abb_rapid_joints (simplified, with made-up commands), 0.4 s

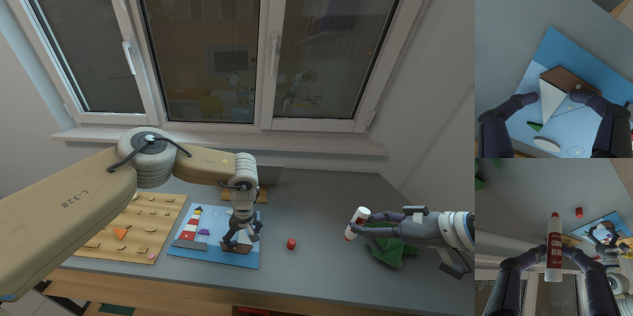R joints 110 65 -98 128 -49 -7 21, 443 -219 192, 51 48 -71, -68 73 0, 19, tips 0 -18 146, 0 18 146. L joints 100 -1 -116 73 -65 15 116, 429 79 12, -1 -3 -100, -64 77 -1, 45, tips 0 31 130, 0 -30 131. Torso joints 413. Base. Head 14 31. Camera 118 20 544, 82 21 -52, 25 -97 0
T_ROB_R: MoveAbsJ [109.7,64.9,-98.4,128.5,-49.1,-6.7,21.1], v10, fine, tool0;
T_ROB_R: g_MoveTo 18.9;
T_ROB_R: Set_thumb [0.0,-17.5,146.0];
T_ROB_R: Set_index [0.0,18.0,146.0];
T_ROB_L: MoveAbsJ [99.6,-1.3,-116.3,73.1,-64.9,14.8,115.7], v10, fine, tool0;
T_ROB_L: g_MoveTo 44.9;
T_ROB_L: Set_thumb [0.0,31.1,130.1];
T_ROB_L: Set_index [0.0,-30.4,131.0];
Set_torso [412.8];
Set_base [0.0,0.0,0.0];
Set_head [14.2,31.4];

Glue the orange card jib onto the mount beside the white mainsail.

T_ROB_R: MoveAbsJ [109.7,64.8,-98.4,128.5,-49.2,-6.8,21.2], v10, fine, tool0;
T_ROB_R: g_MoveTo 3.5;
T_ROB_R: Set_thumb [0.0,3.7,136.8];
T_ROB_R: Set_index [0.0,-12.6,130.4];
T_ROB_L: MoveAbsJ [103.5,6.9,-112.6,83.3,-68.5,13.6,119.6], v150, fine, tool0;
T_ROB_L: g_MoveTo 38.6;
T_ROB_L: Set_thumb [0.0,28.1,130.1];
T_ROB_L: Set_index [0.0,-27.7,131.0];
